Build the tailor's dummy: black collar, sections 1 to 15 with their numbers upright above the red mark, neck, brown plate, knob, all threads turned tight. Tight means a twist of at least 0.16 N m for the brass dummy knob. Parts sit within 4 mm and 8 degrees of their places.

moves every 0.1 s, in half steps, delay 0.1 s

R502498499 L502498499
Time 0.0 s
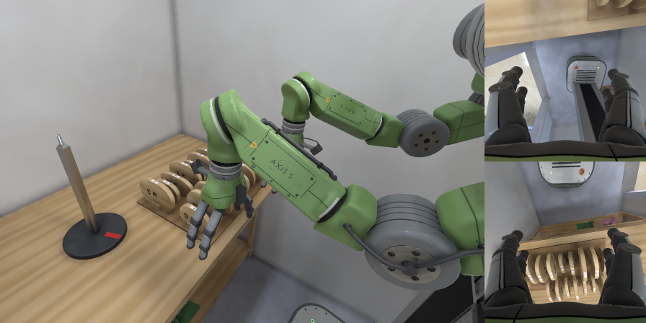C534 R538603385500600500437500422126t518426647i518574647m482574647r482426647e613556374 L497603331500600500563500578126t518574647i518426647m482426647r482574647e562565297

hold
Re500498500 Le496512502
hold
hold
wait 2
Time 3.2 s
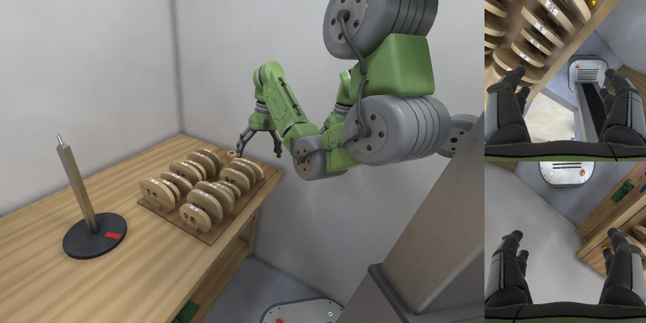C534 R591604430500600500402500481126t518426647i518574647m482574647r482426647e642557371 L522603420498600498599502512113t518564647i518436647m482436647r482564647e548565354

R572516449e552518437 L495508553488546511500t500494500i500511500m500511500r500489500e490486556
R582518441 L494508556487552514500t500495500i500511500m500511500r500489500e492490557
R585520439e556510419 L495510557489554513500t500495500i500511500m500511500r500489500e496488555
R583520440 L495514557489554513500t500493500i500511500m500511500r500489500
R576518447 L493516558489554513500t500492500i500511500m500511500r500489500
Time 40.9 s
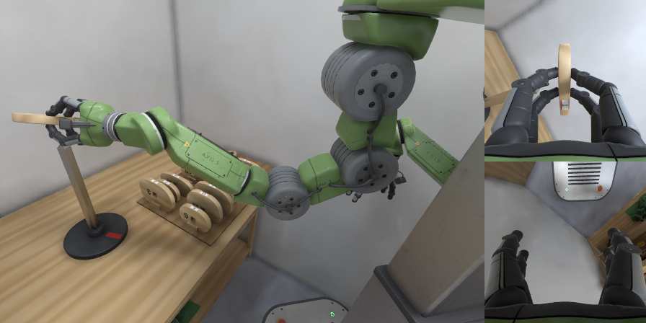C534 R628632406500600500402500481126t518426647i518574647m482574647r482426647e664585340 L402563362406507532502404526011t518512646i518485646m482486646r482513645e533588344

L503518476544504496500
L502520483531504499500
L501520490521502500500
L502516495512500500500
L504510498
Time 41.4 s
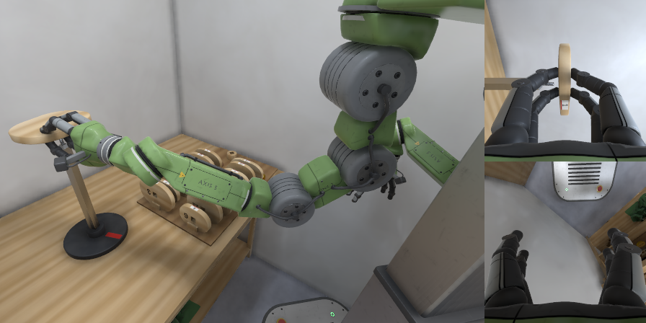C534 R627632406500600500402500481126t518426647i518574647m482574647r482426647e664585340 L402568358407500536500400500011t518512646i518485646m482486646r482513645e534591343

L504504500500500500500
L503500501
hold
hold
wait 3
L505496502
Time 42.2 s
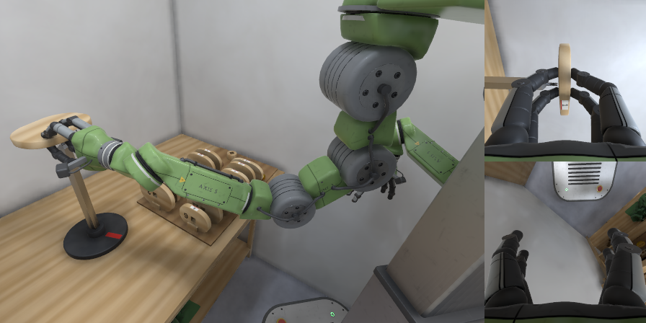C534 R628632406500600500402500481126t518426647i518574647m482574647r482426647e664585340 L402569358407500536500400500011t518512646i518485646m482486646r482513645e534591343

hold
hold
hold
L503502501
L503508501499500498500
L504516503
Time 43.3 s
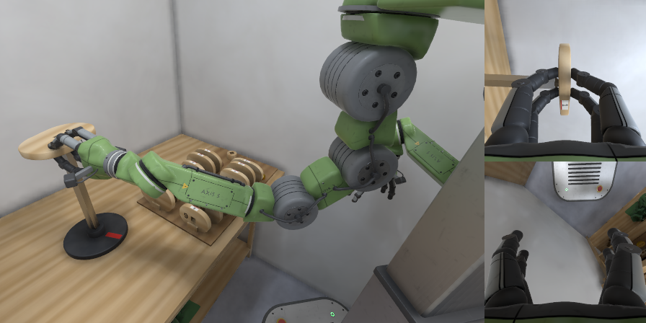C534 R628632406500600500402500481126t518426647i518574647m482574647r482426647e664585340 L403578359406503535497400500011t518512646i518485646m482486646r482513645e537593344

L502528499
L503542501
L503564501
L503582501
L503594501
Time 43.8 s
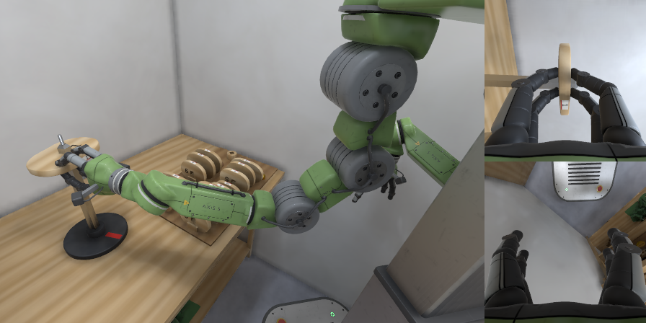C534 R628632406500600500402500481126t518426647i518574647m482574647r482426647e664585340 L403595359406502535498400500011t518512646i518485646m482486646r482513645e538597344

L503596501
L503598501
L503598501
L501598502
L501598502
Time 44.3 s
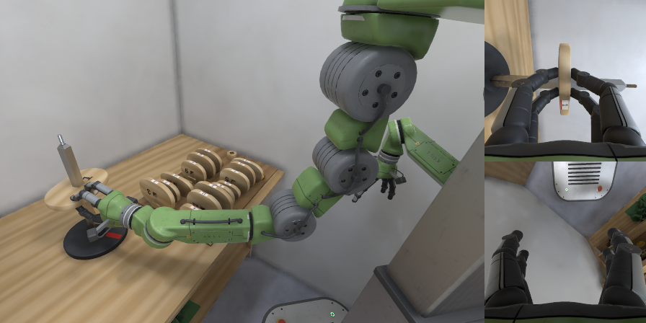C534 R628632406500600500402500481126t518426647i518574647m482574647r482426647e664585340 L403620359406502535498400500011t518512646i518485646m482486646r482513645e537604344

L503596501
L503594501
L503584501
L503568501e460486497
L503544501
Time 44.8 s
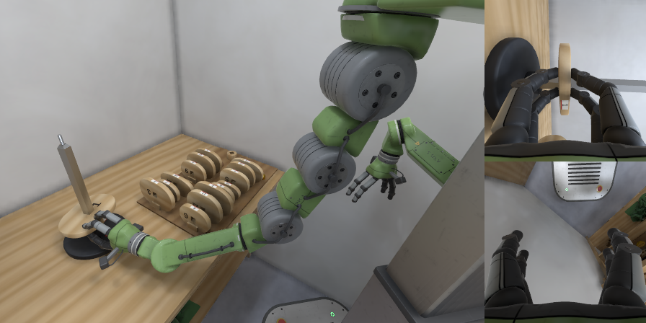C534 R627632406500600500402500481126t518426647i518574647m482574647r482426647e664585340 L403645359406502535498400500011t518512646i518485646m482486646r482513645e528604343

L503522501
L503508501
hold
hold
Lt500480491i500531484m500530484r500473486
Lt500493497i500511496m500511496r500490496
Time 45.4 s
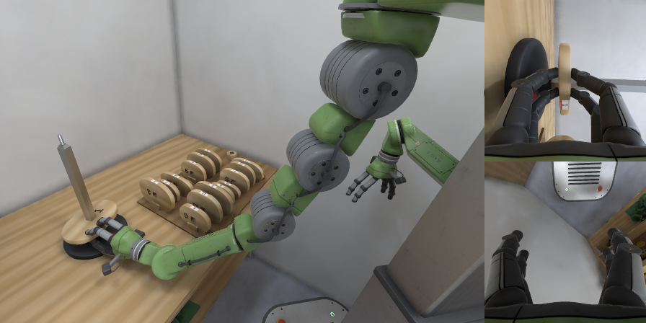C534 R628632406500600500402500481126t518426647i518574647m482574647r482426647e664585339 L403647359406502535498400500011t518512646i518485646m482486646r482513645e526603343

Lt500501500i500499500m500499500r500501500
Lm500499500
Lt500501500i500498500m500499500r500501500
Lt500502500i500499500m500499500r500502500
Lt500505500i500497500m500497500r500504500
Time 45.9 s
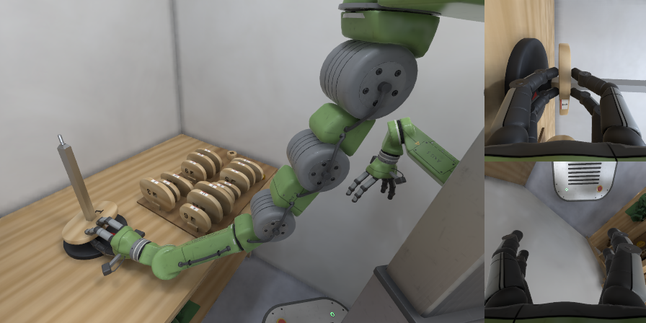C534 R628632406500600500402500481126t518426647i518574647m482574647r482426647e664585339 L403647359406502535497400500017t518515647i518482647m482482647r482515646e526603343

Li500497500m500496500
Li500498500m500496500
Lr500502501
Lt500501500
L504498500
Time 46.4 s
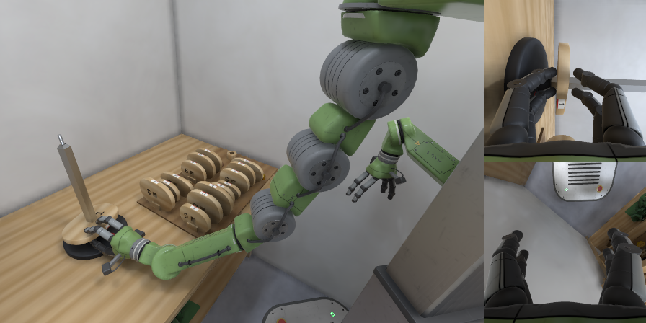C534 R628632406500600500402500481126t518426647i518574647m482574647r482426647e664585340 L403647359406502535498400500024t518520647i518479647m482477647r482520646e526603343

L506498499m500501500
L510498497
L513498495498500501500
L518498495
L519496494m500501500
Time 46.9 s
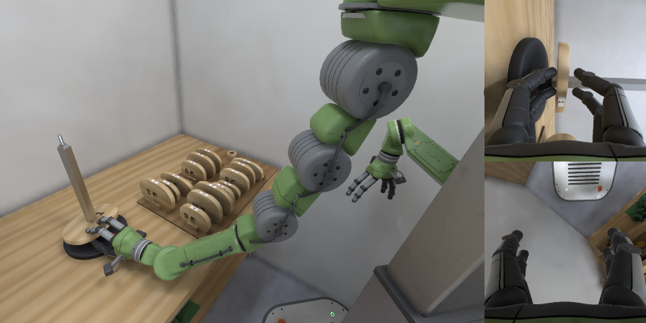C534 R627632406500600500402500481126t518426647i518574647m482574647r482426647e664585340 L405647358406502535498400501025t518520647i518479647m482477647r482520647e529604343

L521492493500502500500
L524486494
L527474492497502499500
L533464493496506500500m500502500
L537450498492516502500
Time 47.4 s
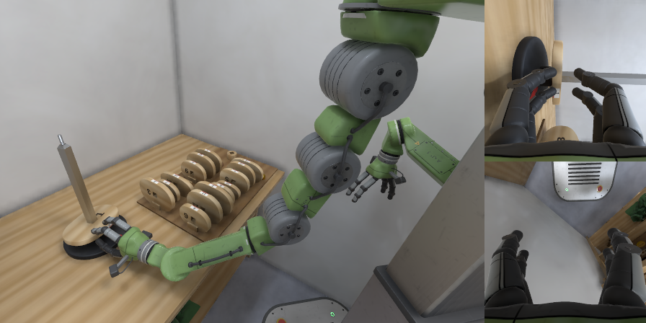C534 R627632406500600500402500481126t518426647i518574647m482574647r482426647e664585340 L411643356407504536497400503025t518520647i518479647m482478647r482520647e539605343

L540440506487528501500
L541434512481538499500
L542432518477544499500
L544434521473546501500
L545436523471548502500
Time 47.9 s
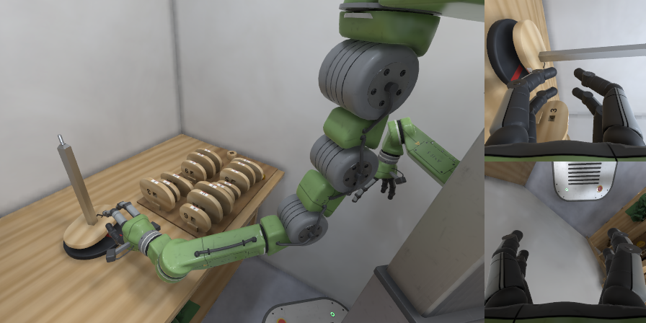C534 R628632406500600500402500481126t518426647i518574647m482574647r482426647e664585340 L422627360422512561500402520025t518520647i518479647m482479647r482520647e544604342

L546440525472548504500
L548442526472546507500e474494489
L552444528470546507500e475494491
L554446532468546508500e474490494
L558452534465544510500e477488496
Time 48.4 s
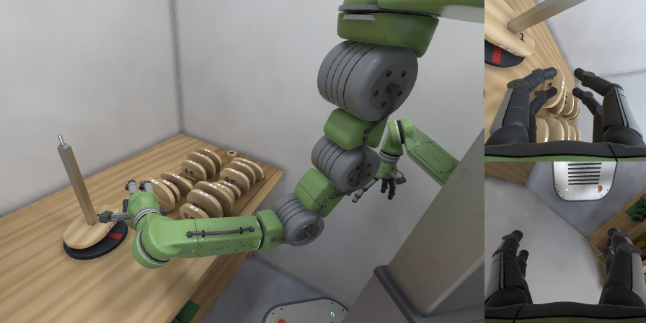C534 R628632406500600500402500481126t518426647i518574647m482574647r482426647e664585340 L436612367451530582517411543025t518520647i518479647m482479647r482520647e539602340

L559458536464542513500e482488501
L557466537464540513500e483490502
L552474540462538514500
L535484542460534515500
L518494549456530515500
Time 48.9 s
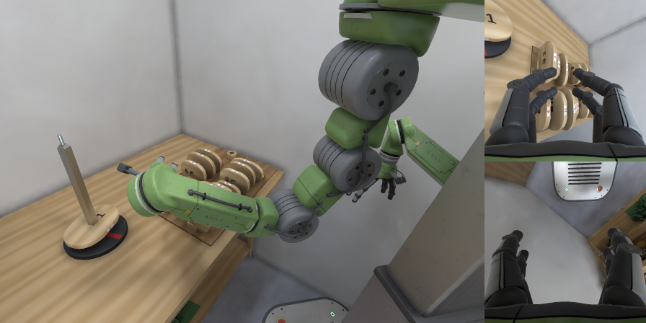C534 R628632406500600500402500481126t518426647i518574647m482574647r482426647e664585340 L451604376474556579543434561025t518520647i518479647m482479647r482520647e536600342

L508508560453522514500
L510520568453516514500
L527530574457510513500
L551536575459502509500
L578540562463496507500
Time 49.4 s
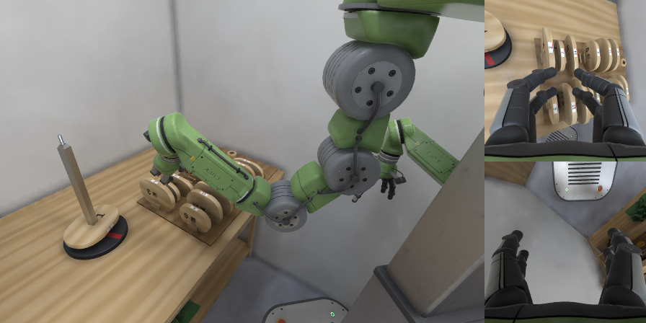C534 R627632406500600500402500481126t518426647i518574647m482574647r482426647e664585340 L456610393476581553559469574025t518520647i518479647m482479647r482520647e537599349

L596538545466494505500
L605540524471492502500
Re500498500 L607540507476490502500e568512469
L600538495479490500500
L586532487483492498500
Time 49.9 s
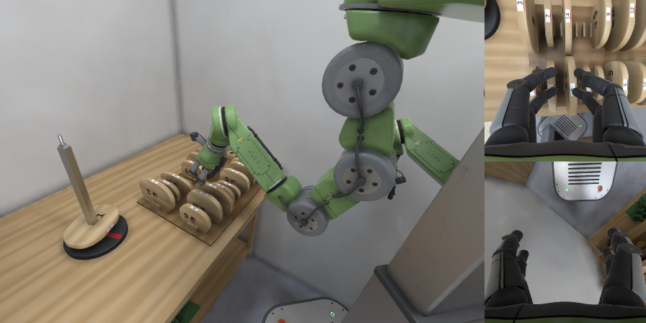C534 R628632406500600500402500481126t518426647i518574647m482574647r482426647e664584340 L482622401470592526554494584025t518520647i518479647m482479647r482520647e555602344

L561524487487494498500
L537516493492496498500
L517508498
hold
hold
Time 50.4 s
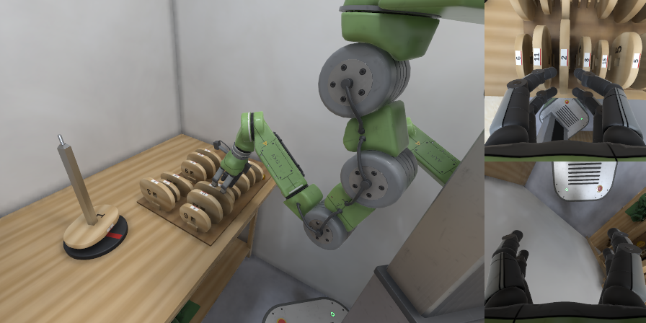C534 R628632406500600500402500481126t518426647i518574647m482574647r482426647e664584339 L494626399470594517550501586025t518520647i518479647m482479647r482520647e560602338

L500500500
hold
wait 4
L499500498
hold
L500500500
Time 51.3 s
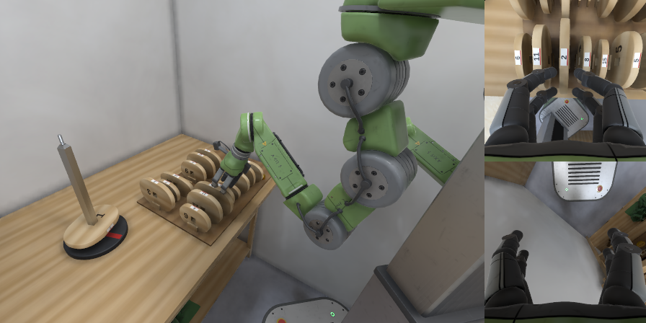C534 R628632406500600500402500481126t518426647i518574647m482574647r482426647e664584339 L494626399471594517550500586025t518520647i518479647m482479647r482520647e560602338

hold
L500500500
L499504498
L498508496
L497516495
L498524496
L501530497
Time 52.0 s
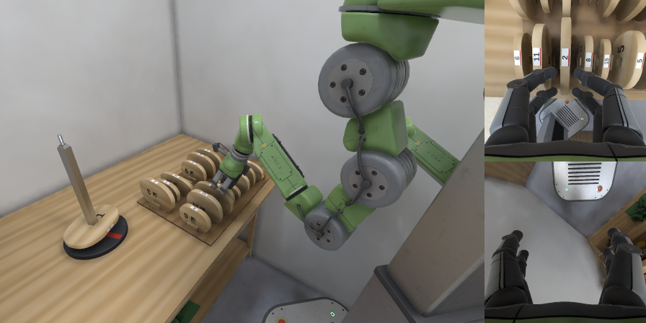C534 R628632406500600500402500481126t518426647i518574647m482574647r482426647e664584339 L493630398471594517550500586025t518520647i518479647m482479647r482520647e561602338

L502530499
L502524499
L500514500
L500506500
hold
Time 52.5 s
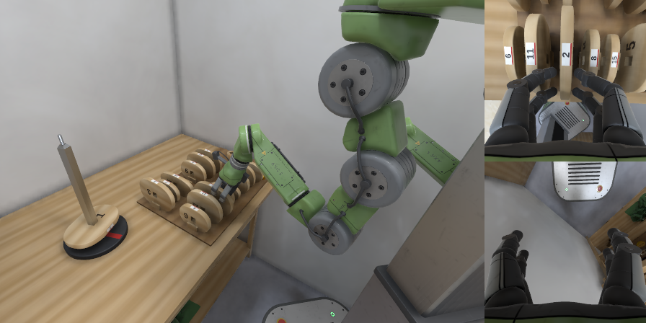C534 R628632406500600500402500481126t518426647i518574647m482574647r482426647e664584339 L493635398471594517550500586025t518520647i518479647m482479647r482520647e562603336

hold
Lt500497500i500502500m500503500r500498500
Lt500494500i500505500m500506500r500494500
Li500505500m500506500
Lt500494500i500505500m500506500r500494500
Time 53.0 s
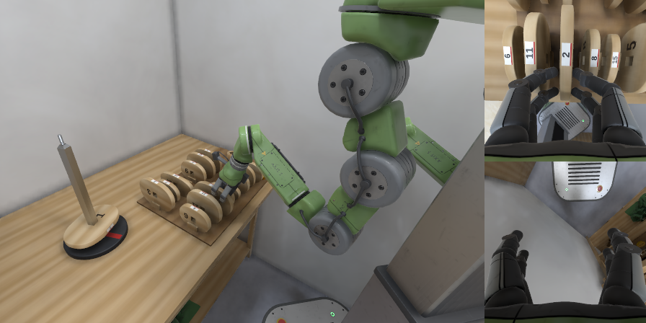C534 R628632406500600500402500481126t518426647i518574647m482574647r482426647e664584339 L493635398471594517550500586016t518515647i518483647m482484647r482516647e562603336

Lt500499500i500505500m500502500r500494500
Lt500492497i500512496m500513495r500488495
Lt500481491i500526487m500528486r500474486
Lt500472484i500537477m500539475r500463476
Li500537476m500539475r500463476
